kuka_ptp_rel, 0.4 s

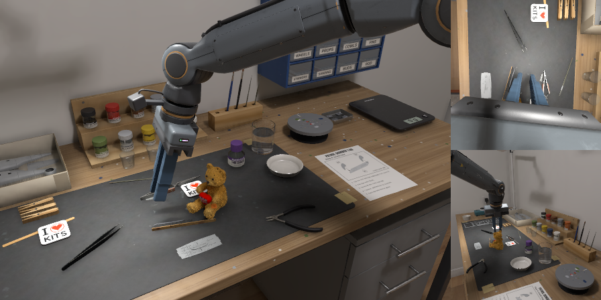R joints -39 31 83 14 54 129, 630 489 60, 4 29 -96, 99 -13 0, 21. Torso joints 391. Camera -9 682 544, 75 -41 -51, -48 -88 0

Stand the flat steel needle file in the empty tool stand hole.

PTP_REL {A1 6.81, A2 4.79, A3 -3.41, A4 15.68, A5 -7.79, A6 -11.91}
